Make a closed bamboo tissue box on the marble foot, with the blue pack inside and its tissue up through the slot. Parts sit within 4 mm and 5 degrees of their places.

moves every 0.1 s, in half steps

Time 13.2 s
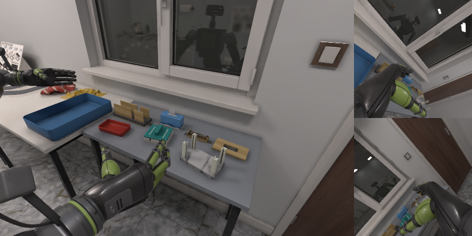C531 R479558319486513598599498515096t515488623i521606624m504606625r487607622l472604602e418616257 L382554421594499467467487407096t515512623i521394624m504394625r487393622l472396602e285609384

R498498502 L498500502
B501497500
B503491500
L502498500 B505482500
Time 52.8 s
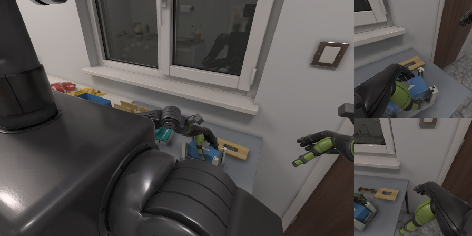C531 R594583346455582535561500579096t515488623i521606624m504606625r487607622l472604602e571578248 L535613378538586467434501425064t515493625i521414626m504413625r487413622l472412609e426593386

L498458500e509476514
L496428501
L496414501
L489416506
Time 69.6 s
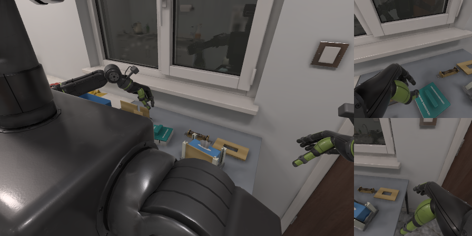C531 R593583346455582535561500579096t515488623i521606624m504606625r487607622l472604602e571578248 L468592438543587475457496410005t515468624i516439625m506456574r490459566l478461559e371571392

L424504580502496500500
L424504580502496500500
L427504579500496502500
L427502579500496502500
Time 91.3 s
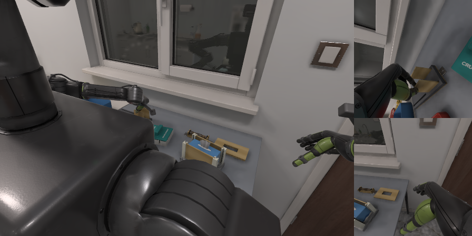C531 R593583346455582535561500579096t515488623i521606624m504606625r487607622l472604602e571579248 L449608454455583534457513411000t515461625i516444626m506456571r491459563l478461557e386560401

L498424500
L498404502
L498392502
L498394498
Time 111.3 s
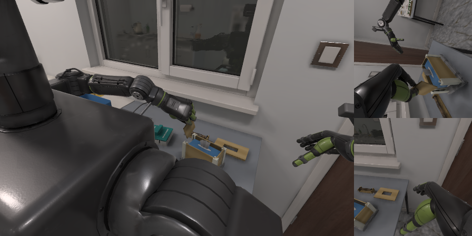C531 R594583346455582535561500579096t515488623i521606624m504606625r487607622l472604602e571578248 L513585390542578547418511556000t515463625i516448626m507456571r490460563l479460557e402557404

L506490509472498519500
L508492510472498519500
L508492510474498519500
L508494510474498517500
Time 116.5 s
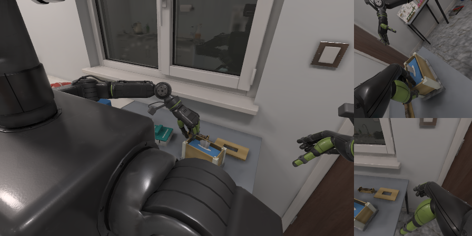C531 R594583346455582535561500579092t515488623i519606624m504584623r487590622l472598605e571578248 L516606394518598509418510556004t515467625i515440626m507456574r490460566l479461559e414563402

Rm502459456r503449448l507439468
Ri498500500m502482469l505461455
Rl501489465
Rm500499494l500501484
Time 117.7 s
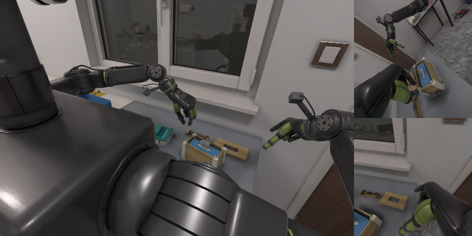C531 R582588370456584531558500582072t515488623i515606624m506544574r490540566l479539560e578575265 L510588396518598505414513549004t515467625i515440626m507456574r490460566l479461559e408554404

R450514592499496496500 L435488529477474501500
R451512590499496496500 L432490531477472501500
R453514588499496496500 L433490529478472499500
R459526581499496496500 L433490527480474500500e429502487
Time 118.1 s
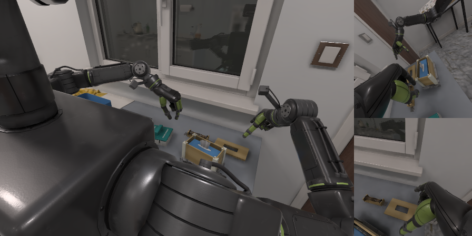C531 R572592390457586528555500584072t515488623i515606624m506544574r490540566l479539560e576582287 L496586402518598492406520528004t515467625i515440626m507456574r490460566l479461559e392556403

R465542568499496496500 L431492529479474502500e435494487
R474560548499496496500 L431492529477474501500
R485572523499496496500 L433490529477474501500
R494578507499496496500 L433488529479474502500
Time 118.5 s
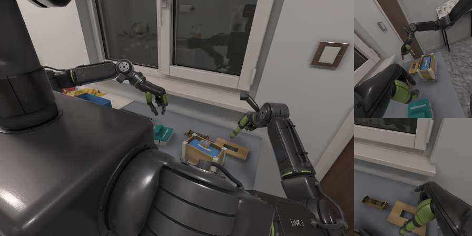C531 R567605401458587525552500586072t515488623i515606624m506544574r490540566l479539560e571588296 L482585408521596480403522505004t515467625i515440626m507456574r490460566l479461559e378556399

R498582500499496496500 L433490529479474502500
R500562498498498498500 L433492527480474500500
R500528498 L433492529480474500500
L447494522484480501500e460488477
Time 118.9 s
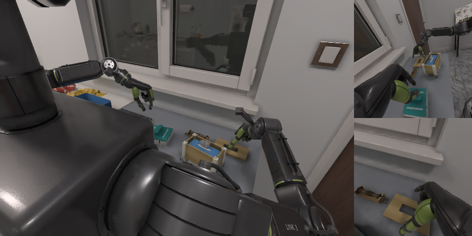C531 R567618401459588523550500587072t515488623i515606624m506544574r490540566l479539560e569592295 L467583414526592470404521483004t515467625i515440626m507456574r490460566l479461559e365556393

L474496509e484490490
hold
R500500498 L502500498
L500498498500500500500
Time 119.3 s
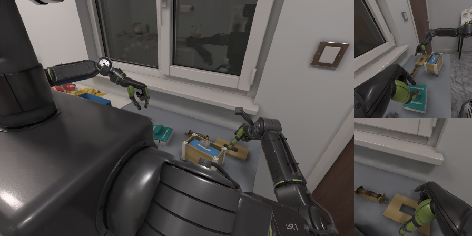C531 R567618401459588523550500586072t515488623i515606624m506544574r490540566l479539560e568592295 L464583415527591468405520478004t515467625i515440626m507456574r490460566l479461559e363554392

hold
L498498498
R501496496
hold
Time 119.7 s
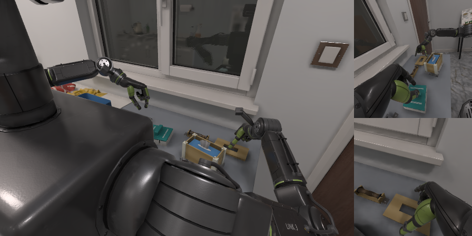C531 R567618401459588523550500586072t515488623i515606624m506544574r490540566l479539560e568592294 L464582415527591468405520478004t515467625i515440626m507456574r490460566l479461559e363554392

hold
hold
R501520496
R503542495
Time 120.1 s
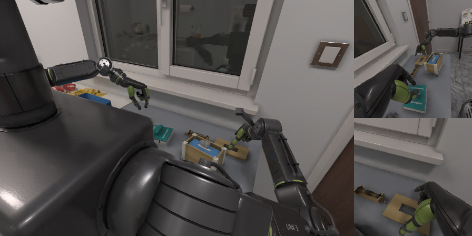C531 R567619401459588524550500586072t515488623i515606624m506544574r490540566l479539560e568592294 L464583415527591468405520478004t515467625i515440626m507456574r490460566l479461559e363554392

R503546496
R502536498t500505501i500495501
R500532498t500512501i500489501
R500528498t500513501i500487501
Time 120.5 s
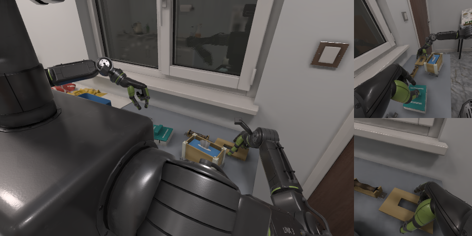C531 R568628400459588523550500587063t515493624i515599625m506544574r490540566l479539560e566595293 L464583415527591468405520478004t515467625i515440626m507456574r490460566l479461559e363554392

R498514498t500513500i500486500
R498504498t500501501i500497501
Rt500507501i500492501m500500499r500500499l500500499
Rt500512502i500486502m500500497r500500497l500500497
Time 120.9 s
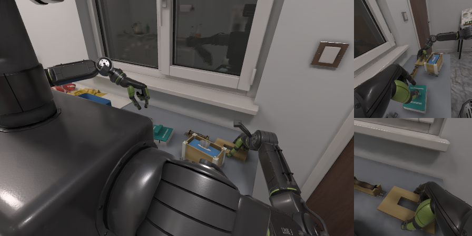C531 R568630400459588524550500586056t516498625i515595625m506544574r490540566l479539560e566596293 L464582415527591468405520478004t515467625i515440626m507456574r490460566l479461559e363554392

Rt500516501i500483501l501500497
Rm500500497r500500497
Rt500516501i501483501m500500497r500500497l501501497
Rm500500497r500500497
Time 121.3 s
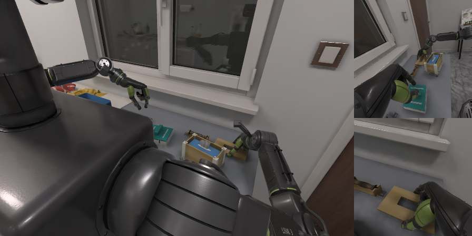C531 R568630400459588524550500586055t515499625i515595625m506544570r490540563l480539556e566596293 L464583415527591468405520478004t515467625i515440626m507456574r490460566l479461559e363554392

Rm500500497r500500497l500500498
Rm500500497r500500497l500500498
R498494498
R498468498m500500497r500501497l500501498
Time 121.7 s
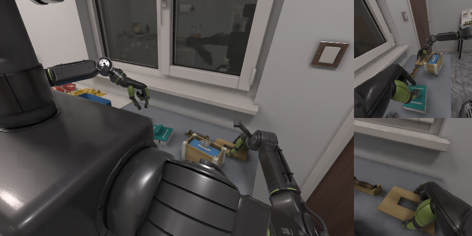C531 R568630400459588523550500586055t515499625i516595625m506544566r491540559l479540553e566596293 L464583415527591468405520478004t515467625i515440626m507456574r490460566l479461559e363554392

R500438498
R502420500
R500416498i500483501m500501498r499501499l500501499
R498406498
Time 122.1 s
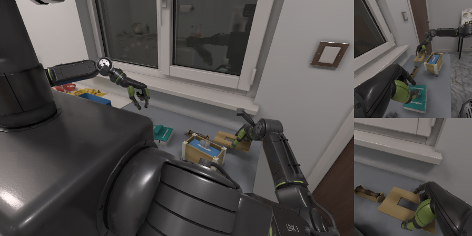C531 R568616400459588524550500586055t515499625i516595625m506544564r490541557l479541552e569591294 L464582415527591468405520478004t515467625i515440626m507456574r490460566l479461559e363554392

R496394497
R489392492500502500500r500501499l500501499
R475402483
R446438466500506500500
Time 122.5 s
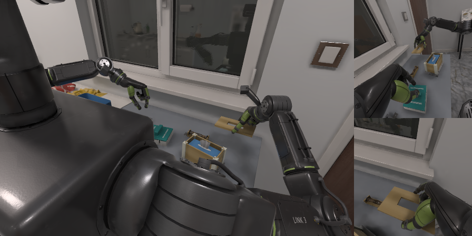C531 R565594399460588524551500586055t515499625i515595625m506545563r490542556l478542551e573584297 L464583415527591468405520478004t515467625i515440626m507456574r490460566l479461559e363554392

R420474453500508500500
R407496446500510500500
R405500444500510500500
R405504444500510500500e495514485
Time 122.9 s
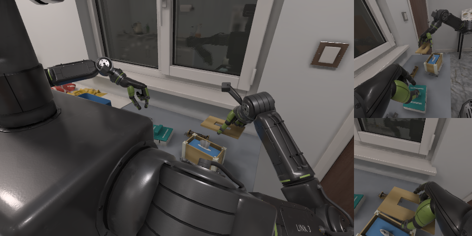C531 R547591388462588527557499582055t515499625i515595625m506545563r490542556l478542551e572586291 L464582415527591468405520478004t515467625i515440626m507456574r490460566l479461559e363554392

R409506448500508502500
R428520461500506502500
R454530474
R479522485
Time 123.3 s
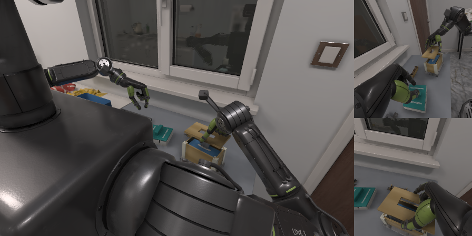C531 R532595379463588529561500579055t515499625i515594625m506545563r490542556l478542551e570591289 L464583415527591468405520478004t515467625i515440626m507456574r490460566l479461559e363555392

hold
hold
R500498500
hold
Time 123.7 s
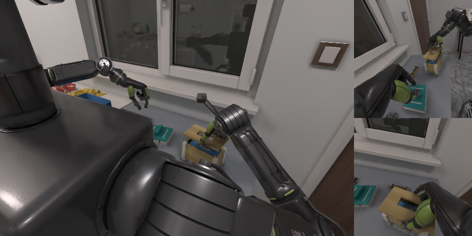C531 R531596379463588529561500579055t515499625i515594625m506545563r490542556l478542551e570591289 L464583415527591468405520478004t515467625i515440626m507456574r490460566l479461559e363554392

R502504498502498502500
R504514499503498505500
R504532499503500505500
R500548498
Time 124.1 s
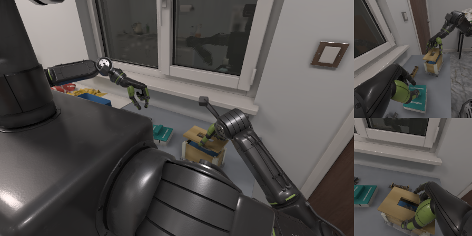C531 R531600379460587530561501580055t515499625i515594625m506545563r490542556l478542551e569593285 L464582415527591468405520478004t515467625i515440626m507456574r490460566l479461559e363554392

R498542498
R500526498
R500512498
Rt499515501i501483501r500501500
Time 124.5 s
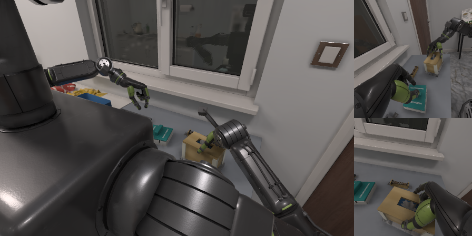C531 R531607379460587530561501580055t515499625i515594625m506545563r490542556l478542551e568595282 L464582415527591468405520478004t515467625i515440626m507456574r490460566l479461559e363554392

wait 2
Rt499508501i500491501
Rt500501500i499500500r500499500
Rt500498500i500502500
Rt500496500i500504500
Rt500491499i501510499m500499503r500499502l500499501
Rt500491498i500510498m500499507l501498505
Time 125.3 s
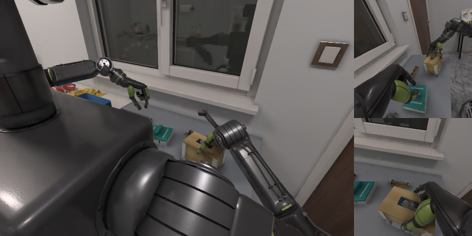C531 R531607379460587530561501579064t515493624i515601625m506544563r490542556l478542551e568595282 L464583415527591468405520478004t515467625i515440626m507456574r490460566l479461559e363555392

Rt500495499i500505499m500499508r500499506l500499504
Rm500500506r500499504l501498504
Rm500500505l500499504
Rr500500502l501499504
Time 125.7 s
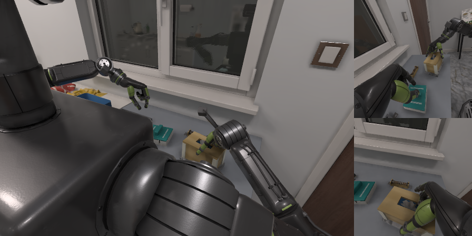C531 R531607379460587530561501580071t515488623i515606624m506543572r490540562l479539556e568595282 L464583415527591468405520478004t515467625i515440626m507456574r490460566l479461559e363555392

Rl500500503
Rt500499500r500500502
Rr500500502l500500501
hold
R500496500r500500502
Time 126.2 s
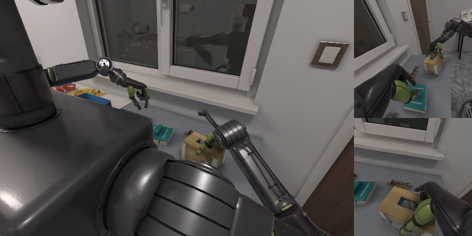C531 R531607379460587530561501580072t515487623i515606624m506543574r490540565l479539559e568595282 L464583415527591468405520478004t515467625i515440626m507456574r490460566l479461559e363555392

hold
R500476498
R501442496
R515424495
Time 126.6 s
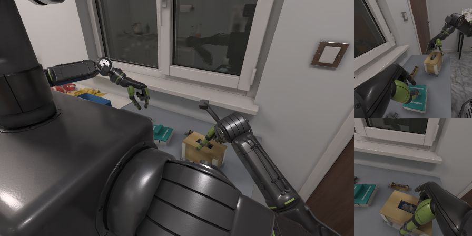C531 R532599379460587530561500579072t515487623i515606624m506543574r490540566l479539560e569593285 L464583415527591468405520478004t515467625i515440626m507456574r490460566l479461559e363555392

R538430492
R566448487
R589468484
R600482482
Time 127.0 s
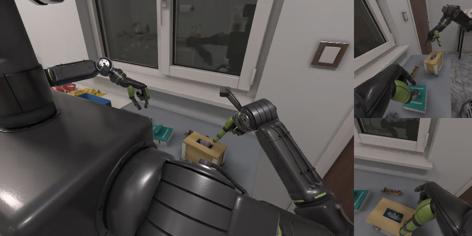C531 R547590377460587530561501579072t515487623i515606624m506543574r490540566l479539560e574585281 L464583415527591468405520478004t515467625i515440626m507456574r490460566l479461559e363554392

R602486482
R576488487e514468460
R536492493
R507496497
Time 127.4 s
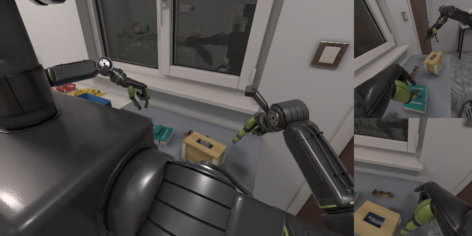C531 R561588375460587530561501580072t515487623i515606624m506543574r490540566l479539560e577579273 L464582415527591468405520478004t515467625i515440626m507456574r490460566l479461559e363555392

hold
hold
hold
hold
R498500498
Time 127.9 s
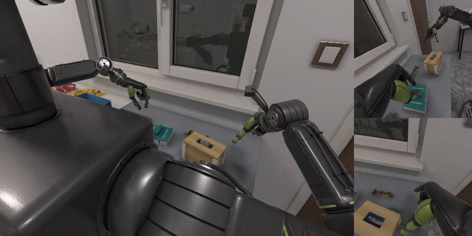C531 R560588375460587530561501579072t515487623i515606624m506543574r490540566l479539560e577579273 L464582415527591468405520478004t515467625i515440626m507456574r490460566l479461559e363555392

hold
hold
hold
hold
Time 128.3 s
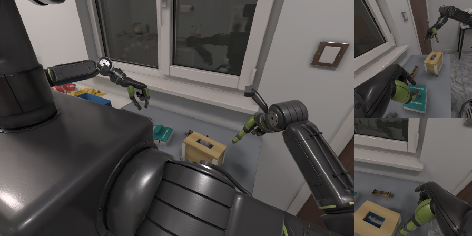C531 R560588375460587530561501579072t515487623i515606624m506543574r490540566l479539560e577579272 L464582415527591468405520478004t515467625i515440626m507456574r490460566l479461559e363555392

hold
hold
hold
hold
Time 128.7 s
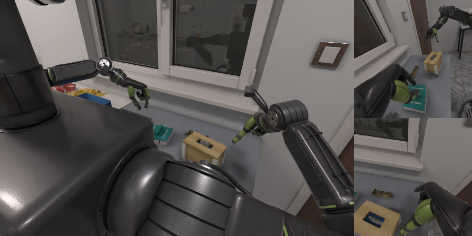C531 R560588375460587530561501579072t515487623i515606624m506543574r490540566l479539560e577579272 L464582415527591468405520478004t515467625i515440626m507456574r490460566l479461559e363555392

done
